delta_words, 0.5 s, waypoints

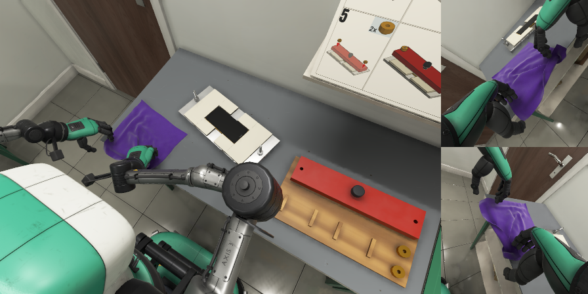R -322 753 310, 0 100 0, -15 0 99, 50, tips 15 14 124, 21 79 125, 4 79 125, -13 80 122, -28 81 109. L -489 750 405, -1 100 0, -77 0 -64, 50, tips 15 -14 124, 21 -79 126, 4 -79 125, -12 -80 121, -27 -82 109. Base. Camera 783, -9 89 44, 100 10 0

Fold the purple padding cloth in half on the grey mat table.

R right 19 up 61 away 30 tipaway 0 close 1t500501500i500500500m500500500r500500500l500500500 L right 18 up 62 away 31 tipaway 0t500500500i499501500m500500500r500500500l500500500
